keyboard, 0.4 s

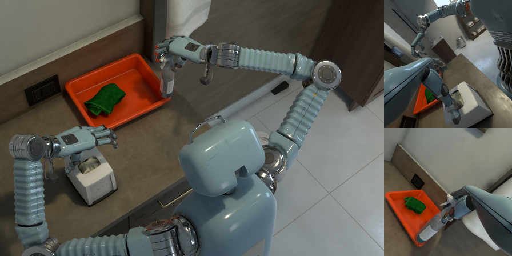R 37 1257 1074, -14 99 8, -83 -16 54, 24, tips 16 70 128, 25 110 128, 7 111 127, -11 105 122, -28 108 106. L -186 1307 741, -1 100 -1, -79 -2 -61, 108, tips 16 -9 119, 24 -170 118, 7 -171 118, -12 -171 113, -28 -167 91. Camera 2315, 7 83 55, 100 -9 0

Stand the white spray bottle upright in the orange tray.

R> a74 f3 w34 x16 index 0 -1 -1 L> x1
